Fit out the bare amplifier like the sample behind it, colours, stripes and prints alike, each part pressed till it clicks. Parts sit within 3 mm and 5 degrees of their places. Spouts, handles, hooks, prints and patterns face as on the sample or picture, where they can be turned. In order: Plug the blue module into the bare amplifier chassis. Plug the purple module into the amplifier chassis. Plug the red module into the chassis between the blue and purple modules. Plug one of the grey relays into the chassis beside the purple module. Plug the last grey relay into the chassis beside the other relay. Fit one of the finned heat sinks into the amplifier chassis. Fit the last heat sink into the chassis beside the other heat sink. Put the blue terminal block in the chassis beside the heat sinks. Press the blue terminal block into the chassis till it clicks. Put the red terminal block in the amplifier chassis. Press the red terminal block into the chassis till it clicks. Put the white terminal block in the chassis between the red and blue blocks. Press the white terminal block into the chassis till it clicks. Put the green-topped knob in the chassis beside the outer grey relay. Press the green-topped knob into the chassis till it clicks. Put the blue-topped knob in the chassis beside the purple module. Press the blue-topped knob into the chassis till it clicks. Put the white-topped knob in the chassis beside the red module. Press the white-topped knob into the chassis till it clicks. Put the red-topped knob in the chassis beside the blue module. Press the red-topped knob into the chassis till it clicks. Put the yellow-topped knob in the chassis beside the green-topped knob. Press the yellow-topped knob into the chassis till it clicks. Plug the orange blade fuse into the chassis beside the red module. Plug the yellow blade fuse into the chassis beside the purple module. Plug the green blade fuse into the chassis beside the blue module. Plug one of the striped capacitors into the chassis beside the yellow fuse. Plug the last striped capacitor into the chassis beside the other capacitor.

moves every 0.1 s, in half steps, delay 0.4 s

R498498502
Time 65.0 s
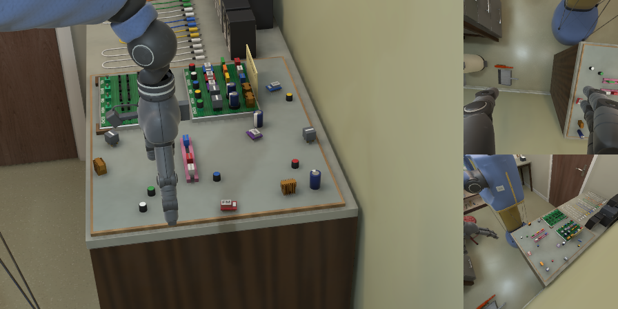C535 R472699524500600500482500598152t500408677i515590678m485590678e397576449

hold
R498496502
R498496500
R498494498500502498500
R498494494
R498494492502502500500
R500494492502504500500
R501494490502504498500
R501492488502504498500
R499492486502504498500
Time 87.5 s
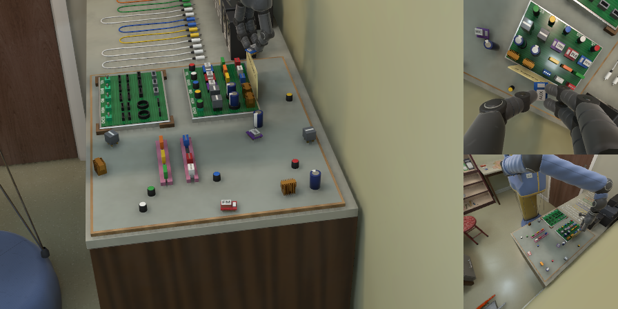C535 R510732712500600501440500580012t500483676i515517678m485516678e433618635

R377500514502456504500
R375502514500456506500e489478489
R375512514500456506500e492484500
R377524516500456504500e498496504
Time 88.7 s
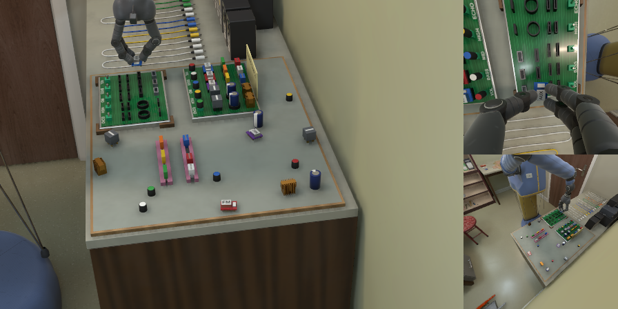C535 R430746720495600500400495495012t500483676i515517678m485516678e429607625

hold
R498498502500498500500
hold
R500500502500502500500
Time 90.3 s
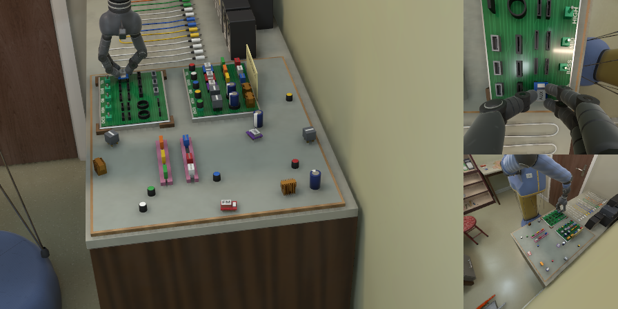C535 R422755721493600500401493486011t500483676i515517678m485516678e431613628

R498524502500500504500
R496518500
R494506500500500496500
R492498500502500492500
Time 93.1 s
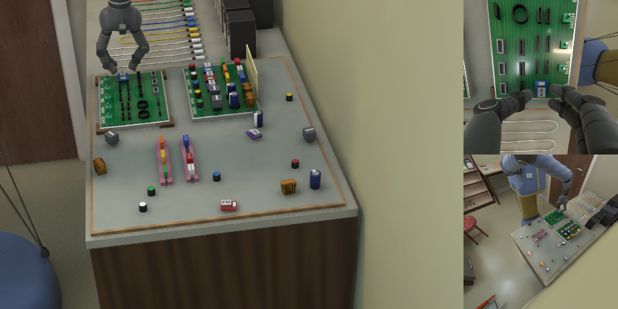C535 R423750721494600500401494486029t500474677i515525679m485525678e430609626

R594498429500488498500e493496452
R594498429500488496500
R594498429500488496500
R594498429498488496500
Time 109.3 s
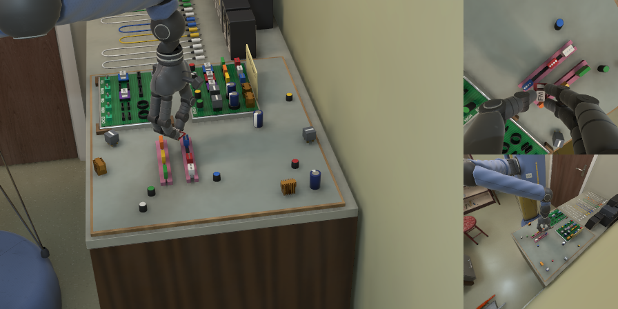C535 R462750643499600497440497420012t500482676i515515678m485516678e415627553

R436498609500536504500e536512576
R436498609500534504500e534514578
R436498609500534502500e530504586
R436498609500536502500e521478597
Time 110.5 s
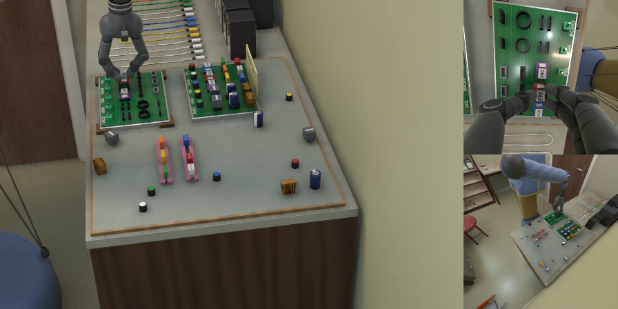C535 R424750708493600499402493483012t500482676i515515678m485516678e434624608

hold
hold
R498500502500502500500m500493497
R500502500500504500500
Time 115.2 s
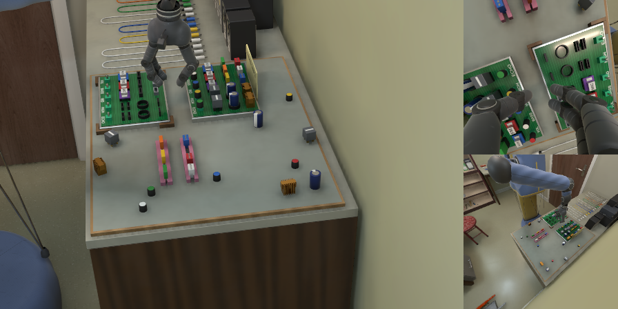C535 R461747691495600503404495527031t500473676i515526678m485526678e431626591

R609498450498536496500e508518508
R609498450498536494500
R609498450498536494500
R609496448498536496500
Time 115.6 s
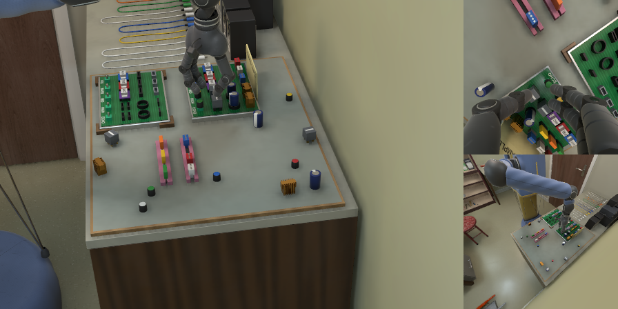C535 R486747679498600504415496552031t500473676i515526678m485526678e431629587

R609498450498536496500
R611498450496536494500e521528559
R603504453496534494500e522532569
R590514459496530496500
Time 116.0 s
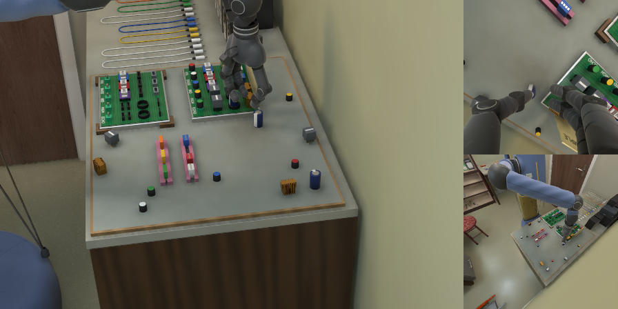C535 R510747666501600504433498574031t500473676i515526678m485526678e433633590

R568520469498522496500
R539516486498514496500
R514510497
R502502502
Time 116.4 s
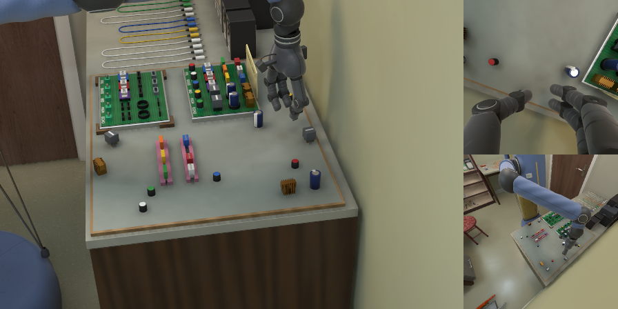C535 R535747654503600502455499589031t500473676i515526678m485526678e437639601

hold
hold
hold
hold
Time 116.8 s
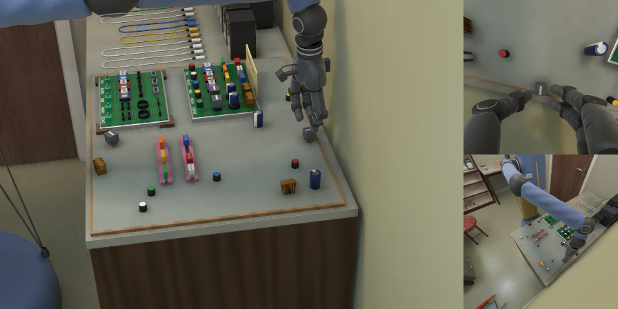C535 R545752649504600501466500594031t500473676i515526678m485526678e440645610

R498498504
hold
hold
R496498502
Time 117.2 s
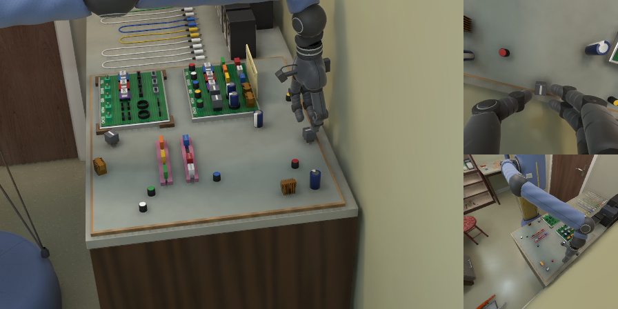C535 R545752649505600501466501594031t500473676i515526678m485526678e440645610

hold
Rt500496500i500503500m500504500
R496506502500502498500
R496518500500504498500
R494524498500504500500
R494524498500504500500
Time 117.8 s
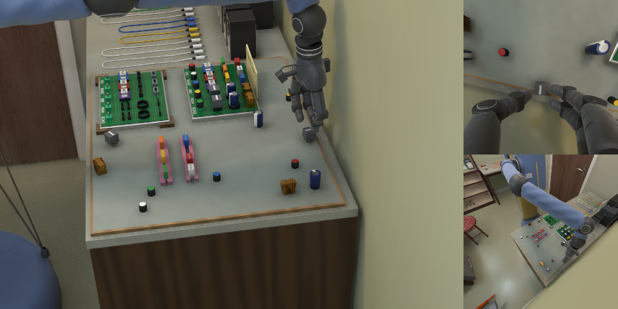C535 R545752650505600501466501594031t500473676i515526678m485526678e440646610

R496520500
R496514502
hold
hold
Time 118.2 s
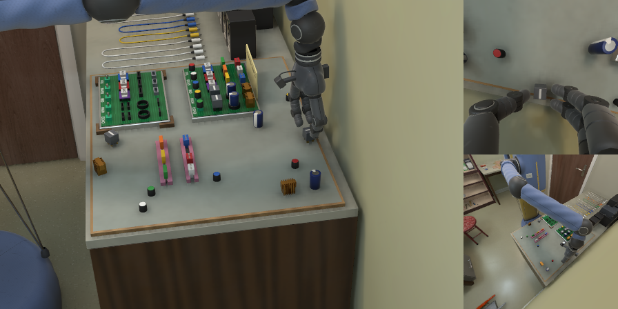C535 R545757650505600501468501595038t500469676i515529678m485530678e440648608

hold
hold
hold
R496496500
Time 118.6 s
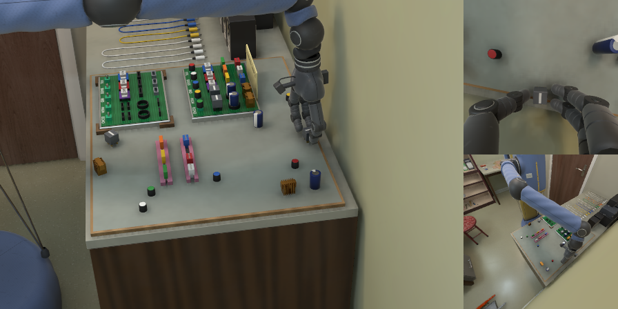C535 R545759649505600501469501595038t500469676i515529678m485530678e440650608

hold
R498496500
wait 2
Rt500504500i500496500m500496500
Ri500495500
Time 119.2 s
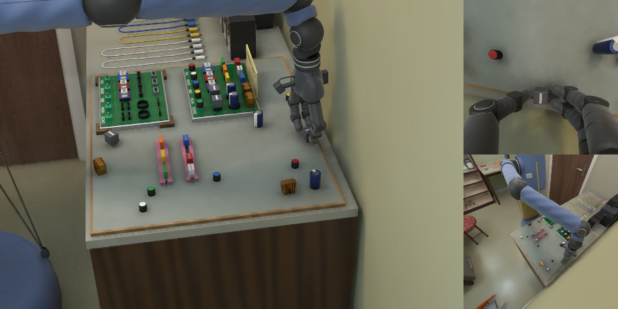C535 R545759649505600501469501595038t500469676i515529678m485530678e440650607

Rt500504500m500496500
Rt500504500i500495500m500496500
Rt500504500i500495500m500496500
Rt500504500i500495500m500496500
Rt500504500i500495500m500496500
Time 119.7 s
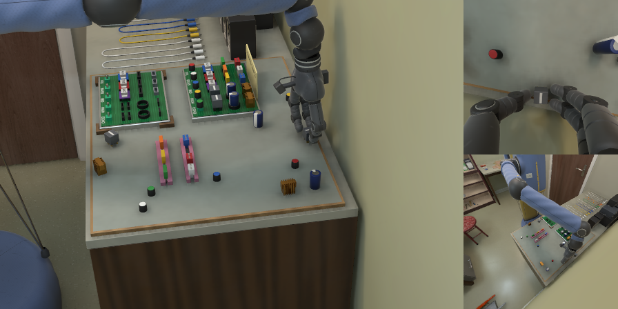C535 R545759649505600501469501595033t500472676i515526678m485527678e440650608

Rt500499500i500501500m500496500
Rt500502499i500498499m500499499
Rt500507498i500495498m500496499
Rt500512496i500491497m500494498
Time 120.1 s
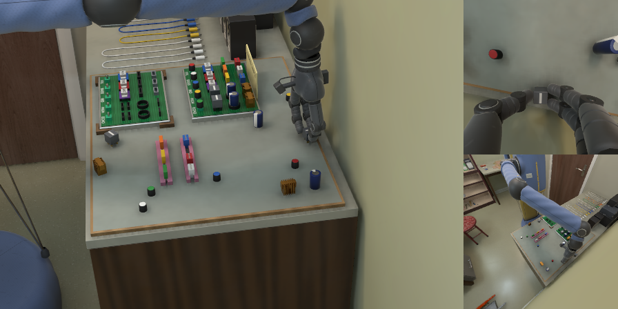C535 R545759649505600501469501595024t500476676i515521678m485523678e440650608

Rt500512496i500491497m500492497
R496496502i500490497
R496488502m500491497
R492474504500498500500
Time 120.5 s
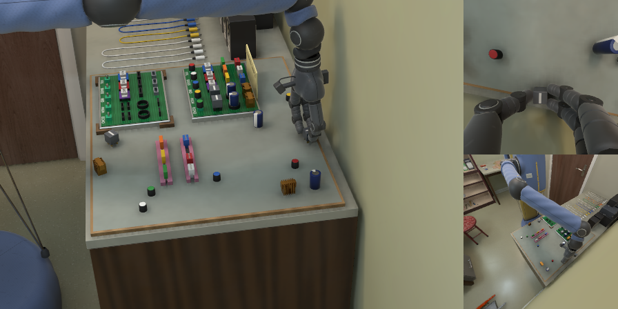C535 R545759649505600501469501595023t500476676i515521678m485522678e440650608

R474454509500492500500i500491497
R449440513500484500500
R419450522500474500500e481450443
R394472531500464502500e475458433
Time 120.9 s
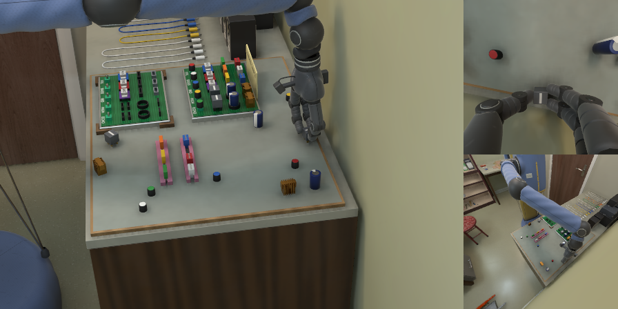C535 R545759649505600501469501595021t500477676i515520678m485521677e440649607

R382488536500460502500e475468435
R380494538502458502500
R378496538502458504500
R378498538502458504500
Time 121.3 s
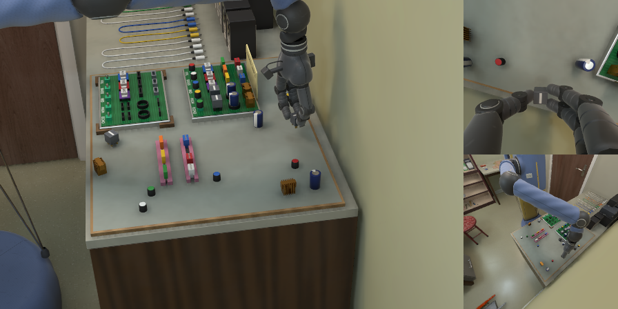C535 R534749652506600502457501590021t500477676i515520678m485521677e436639597

R378500538502458504500e484488465
R378498538502458504500e485484473
R378498538500458504500e487488477
R378498538500458502500e491490485
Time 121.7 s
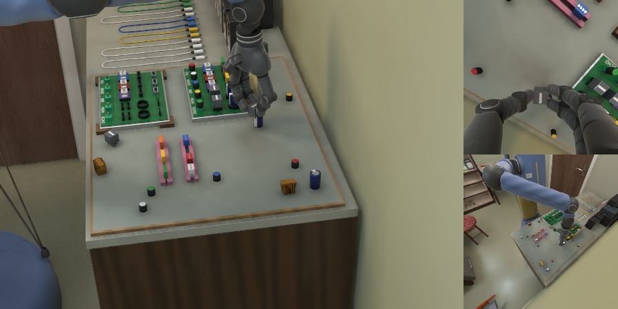C535 R508747660505600503432501573021t500477676i515520678m485521677e430632582

R378498538500456502500e493490490
R378498538502456504500e494492496
R378500538502458504500e498494502
R380498538500458504500e502492508
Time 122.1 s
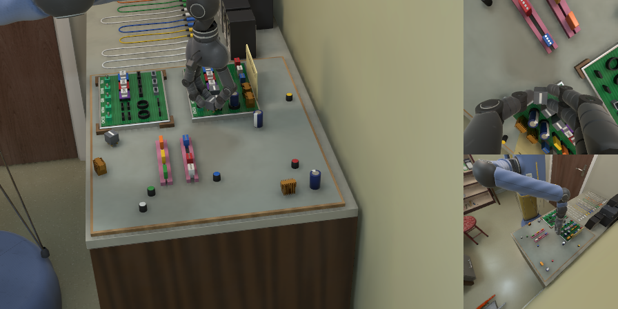C535 R482747668503600505412501548021t500477676i515520678m485521677e426628575

R382498538500460504500e503490516
R388502536500462504500
R410508529500468502500
R437516521500478502500
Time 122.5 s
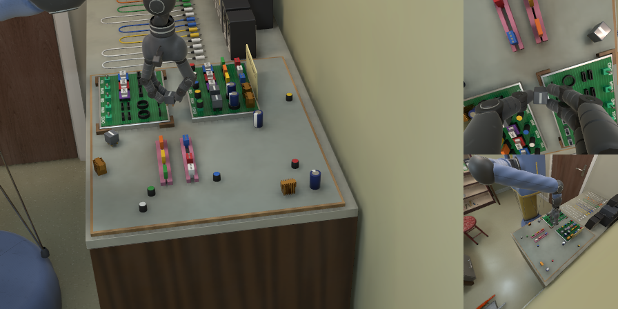C535 R455747675501600505401500517021t500477676i515520678m485521677e425625573

R467518512500488504500
R488514505
hold
hold
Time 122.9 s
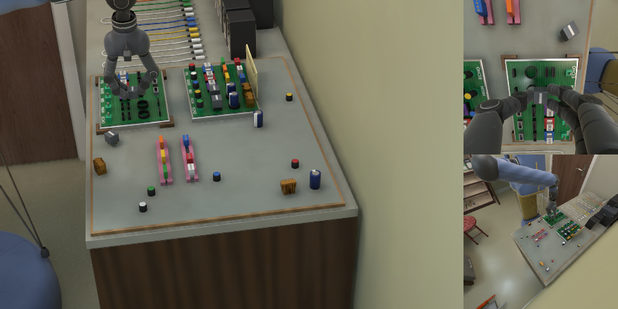C535 R432748682499600505401500489021t500477676i515520678m485521677e426623578

hold
R496500502500504500500
R496502502502506498500
R496504502500504498500
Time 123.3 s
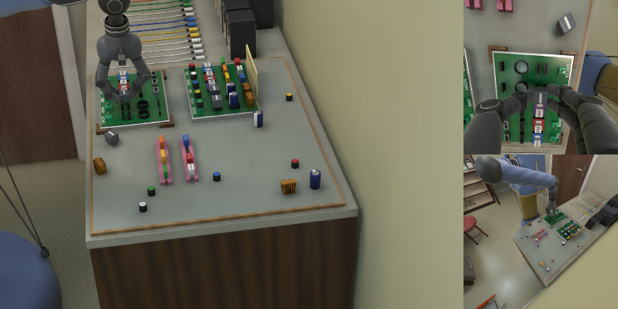C535 R428752684498600505401498484021t500477676i515520678m485521677e427625580

R498506502500502500500
R500508502
R498506502
hold
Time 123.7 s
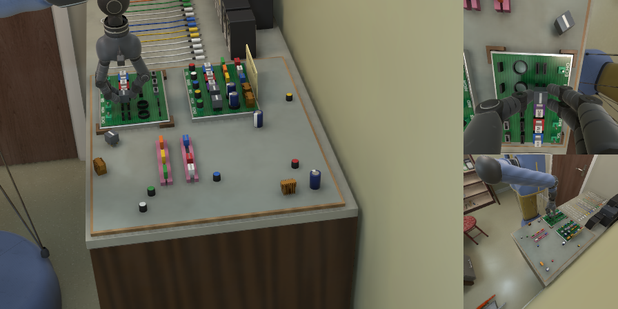C535 R428752684498600506401499486021t500477676i515520678m485521677e427626579

hold
R498508502t500515494i500488496m500489496
R498514502t500526488i500479492m500480492
R498518502t500536481i500471487m500472488
